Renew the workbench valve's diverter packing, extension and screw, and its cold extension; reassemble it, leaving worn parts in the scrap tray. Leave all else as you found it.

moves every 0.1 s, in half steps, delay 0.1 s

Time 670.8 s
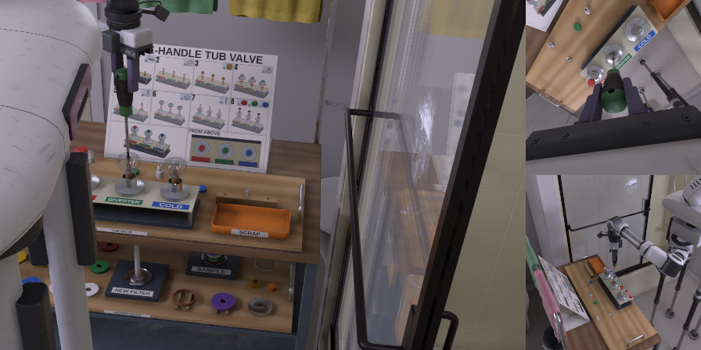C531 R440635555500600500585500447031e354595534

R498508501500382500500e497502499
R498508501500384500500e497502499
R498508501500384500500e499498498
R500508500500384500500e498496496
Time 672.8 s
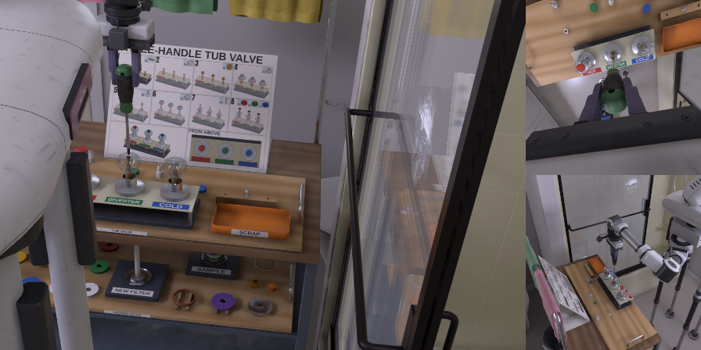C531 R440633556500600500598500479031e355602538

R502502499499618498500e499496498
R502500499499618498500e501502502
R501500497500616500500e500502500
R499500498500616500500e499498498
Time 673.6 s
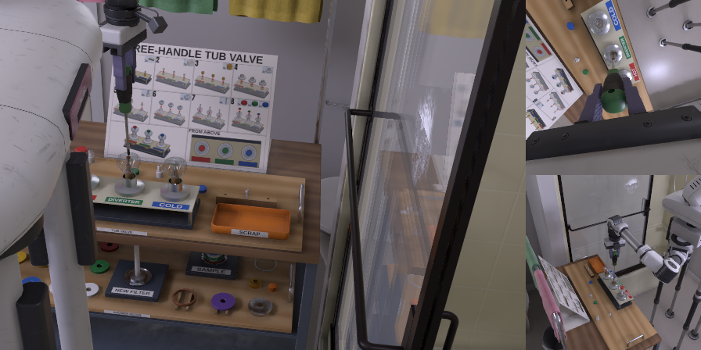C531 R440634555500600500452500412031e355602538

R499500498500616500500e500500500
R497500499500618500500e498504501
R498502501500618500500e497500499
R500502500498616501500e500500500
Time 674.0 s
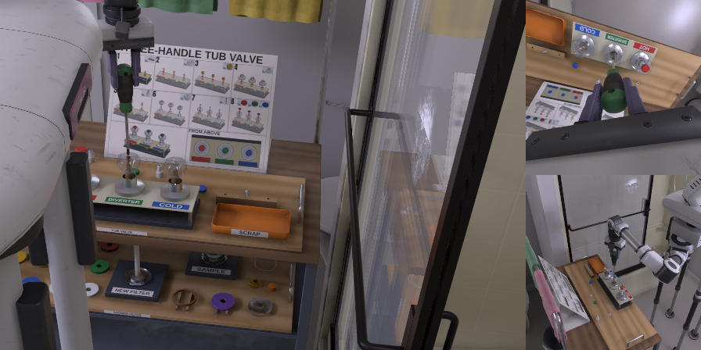C531 R440634555500600500402501480031e354603538

R500500500498616501500e501504502
R500500500499618498500e496498497
R498500501499610498500e499506503
R497500499500568500500
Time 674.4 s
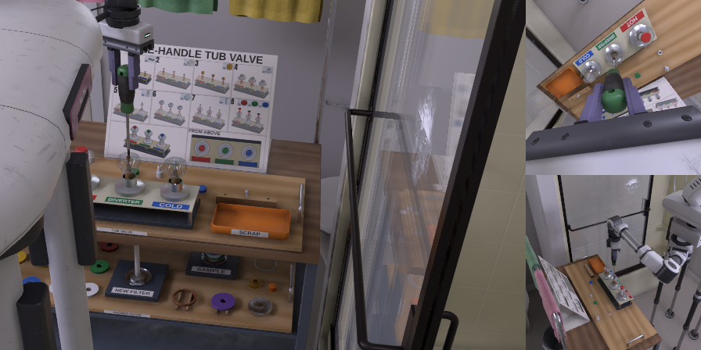C531 R439634555501600500415501553031e354603538

R500502500500524500500
R501506502
R500510500500496500500
R500508500500484500500
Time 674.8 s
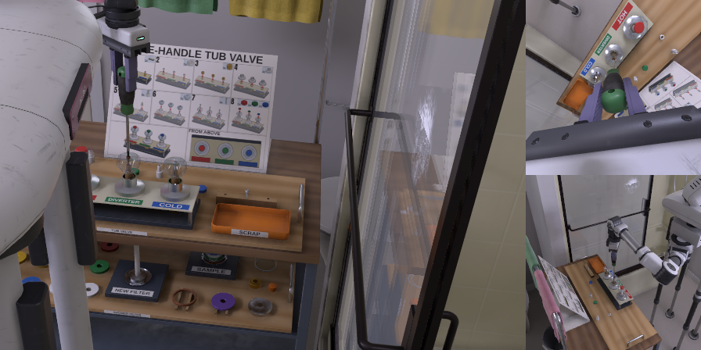C531 R439635555500600500427500568031e354605539

R500508500500466500500
R502506499500434500500
R502506499500402500500e494470483
R502506499498388501500
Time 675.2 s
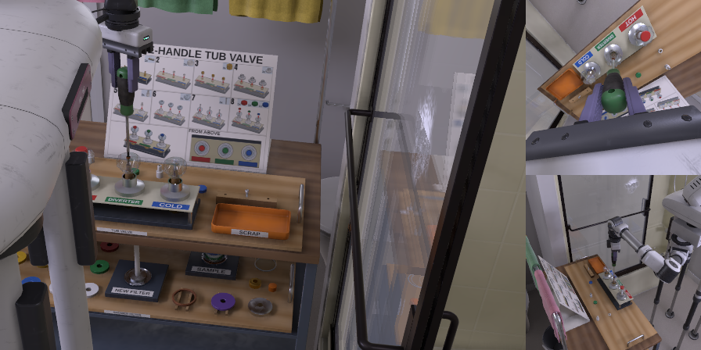C531 R439635555500600501408500538031e354602537

R502506499498384501500
R502508499500384500500e498482487
R502508499500384500500e499506503
R501506502497384499500e499506503
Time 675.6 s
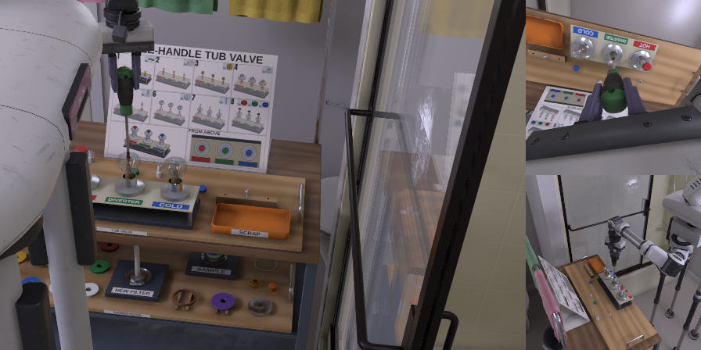C531 R440635555500600501410500456031e353594533

R501506502497384499500e499506503
R501508502500384500500e497502499
R502508499500384500500e499498498
R501506502500382500500e499506503
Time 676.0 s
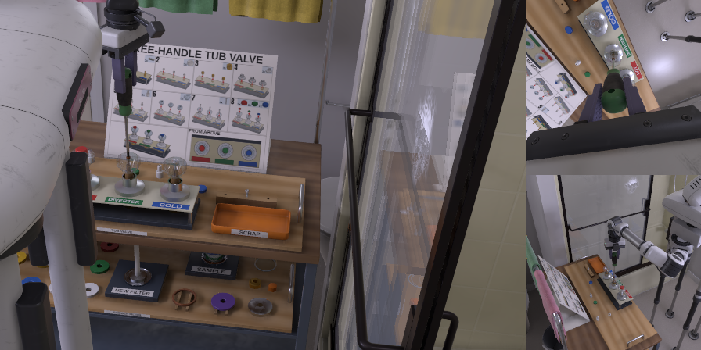C531 R440635555500600500474500404031e353595534

R501506502500384500500e499512507
R501506502500384500500e497500499
R501508502500384500500e497500499
R499506503500384500500e498506501
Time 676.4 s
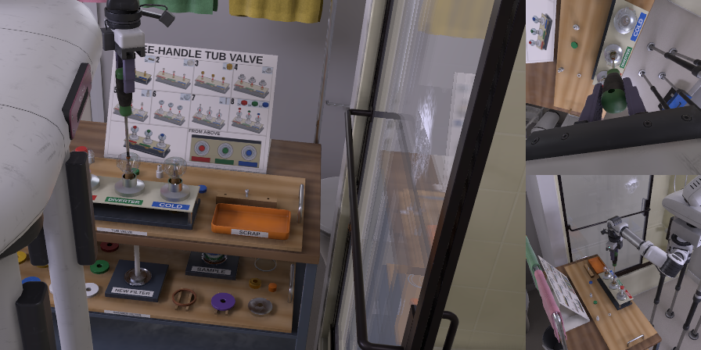C531 R440635555500600500564500423031e354595534

R499506503500384500500e497502499
R498506501500384500500e496506502
R500506500500384500500e497500499
R500506500500384500500e496498497
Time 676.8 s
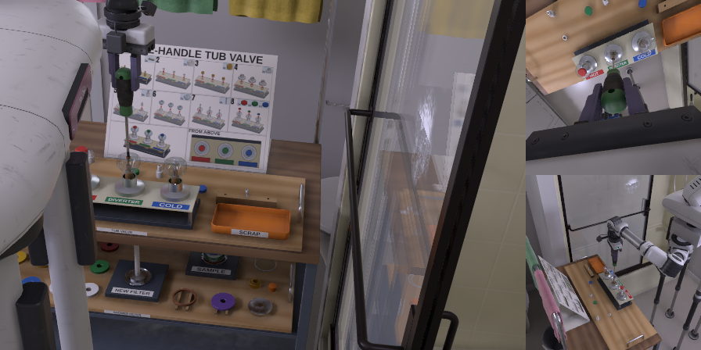C531 R440635556500600500599500487031e353595534

R500506500500382500500e496506502
R498506501500382500500e496500497
R498506501500392500500e497502499
R500508500500432500500
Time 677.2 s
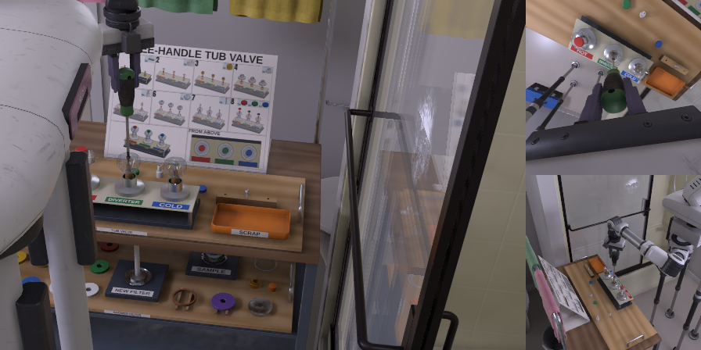C531 R439635556500600500575500566031e353594533

R500508500500474500500
hold
hold
R500496500498504501500
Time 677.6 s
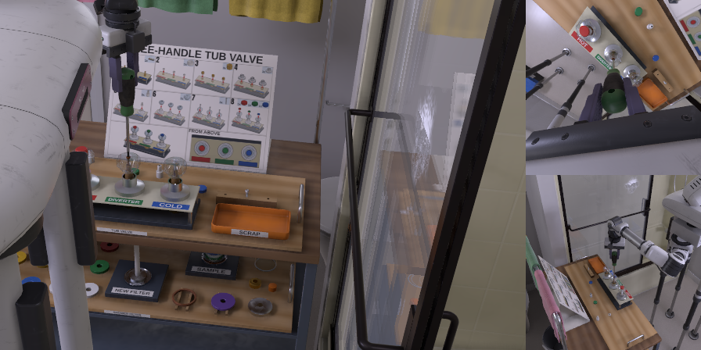C531 R439635555500600501560499580031e353594533

R500486500498514501500e504508507
R500484500500552500500
R501492502499594498500
R501500502499614498500
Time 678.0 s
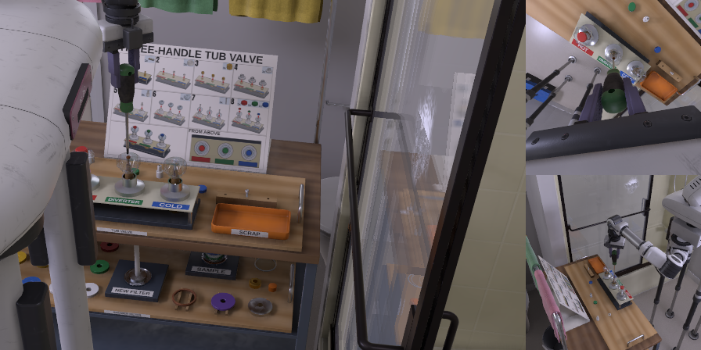C531 R439633555500600500580500561031e354596535

R503502501499616498500e505526515
R502502499500616500500e502496499
R501500497500616500500e501502502
R501500497499618498500e501504502
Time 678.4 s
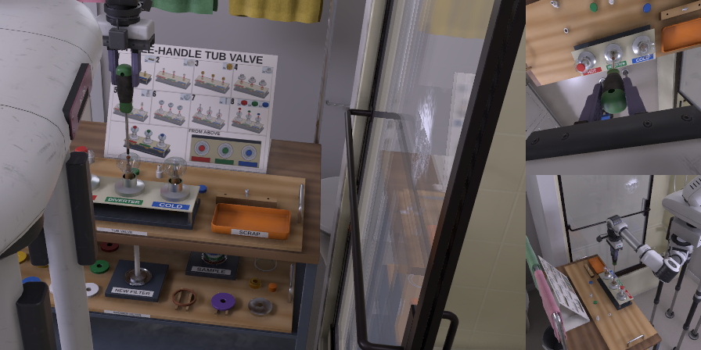C531 R440633555500600500595500468031e355602538

R502500499499618498500e499496498
R500500500500616500500e501502502
R499500498500616500500e500500500
R500502500499618498500e498496496
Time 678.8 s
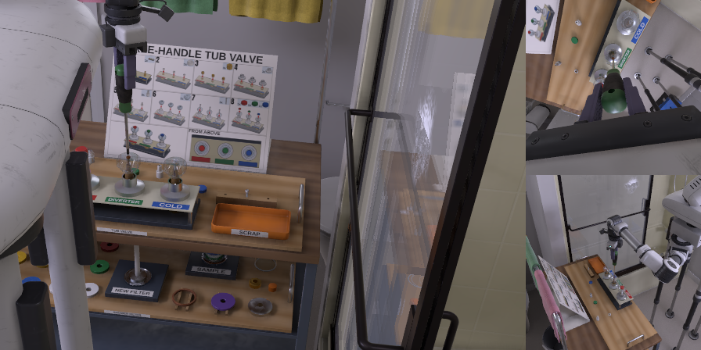C531 R440634555500600500537500407031e355602538

R500500500499618498500e498502501
R499500498499616498500e500502500
R499500498500616500500e500500500
R499500498500618500500e500500500
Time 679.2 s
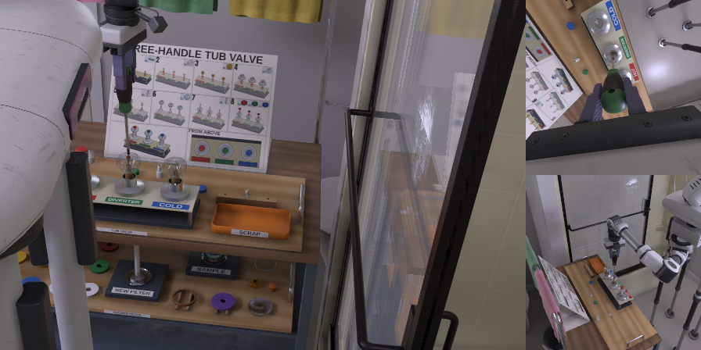C531 R440634555500600500462500407031e355602538

R500500500500618500500e500500500
R500502500499616498500e498504501
R500500500499616498500e497500499
R497500499500618500500e500500500
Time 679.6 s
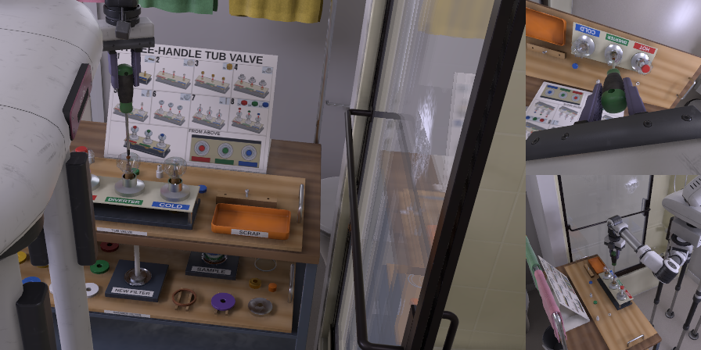C531 R440634555501600500405501469031e355603538

R497500499500618500500e501504502
R500500500500618500500e499496498
R499502503500608500500e502506504
R498502501500568500500
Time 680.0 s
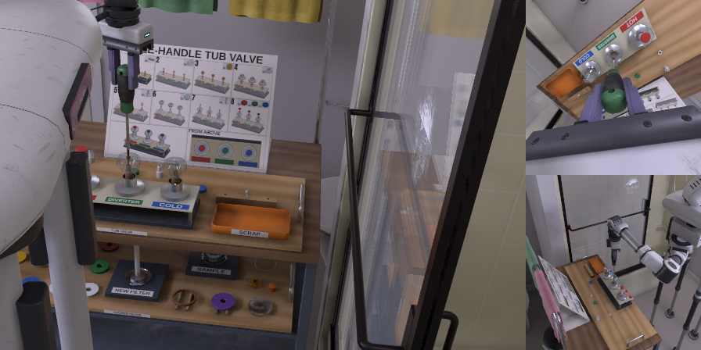C531 R439634555500600500415500553031e354603538

R500502500
R500504500
R500508500500496500500
R500510500500484500500
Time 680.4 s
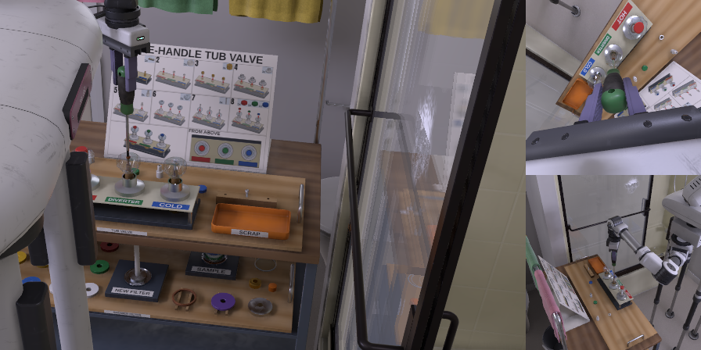C531 R439635555500600500427500569031e355605539

R500508500500466500500
R502508499500434500500
R502508499498404501500
R502508499498388501500e494464478
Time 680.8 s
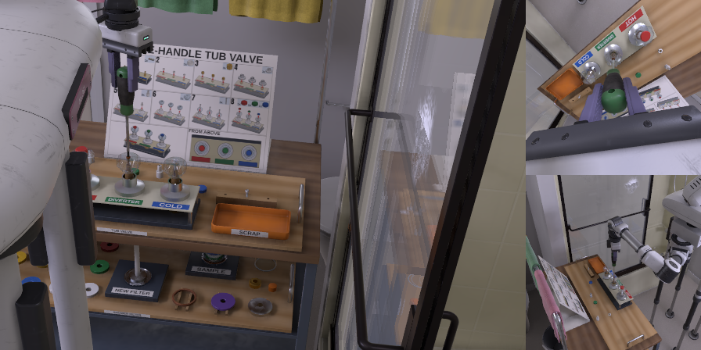C531 R439635555500600501408500538031e354602538

R502508499500384500500e496464478
R502508499500384500500e499482489
R503508501498384501500e500500500
R501508502498384501500e501504502
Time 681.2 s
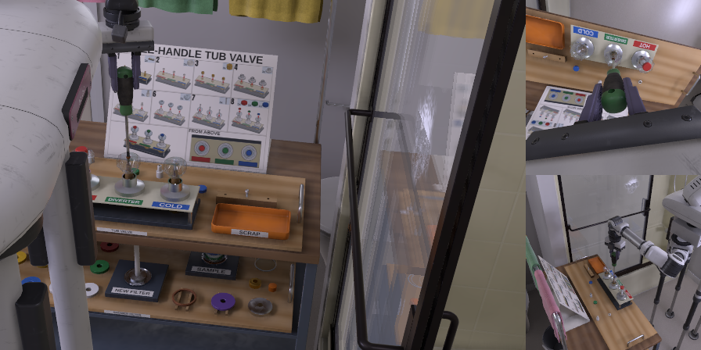C531 R440635555500600501415500447031e353595534

R501508502500384500500e499506503
R500508500500384500500e498504501
R501508502500384500500e497498499
R501508502500384500500e499504503
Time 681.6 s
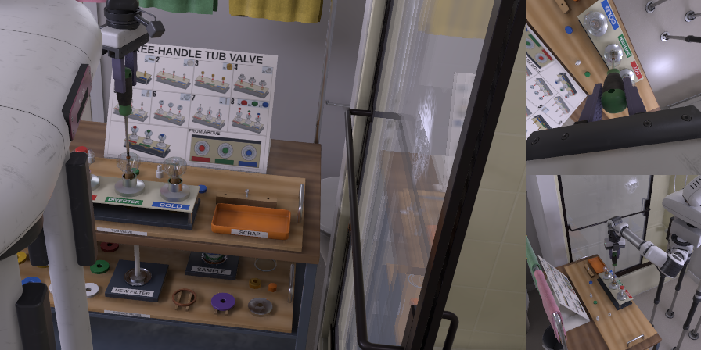C531 R440635555500600500474501404031e353595534

R501508502500382500500e498510505
R501508502500384500500e499500498
R501508502500384500500e497502499
R500508500500384500500e496506502
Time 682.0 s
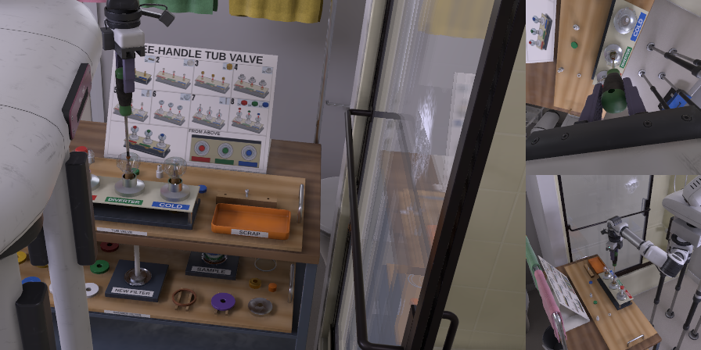C531 R440635555500600500555500417031e354595534

R498508501500384500500e498504501
R499508503500384500500e496508502
R499508503500384500500e497502499
R500508500500384500500e496498497
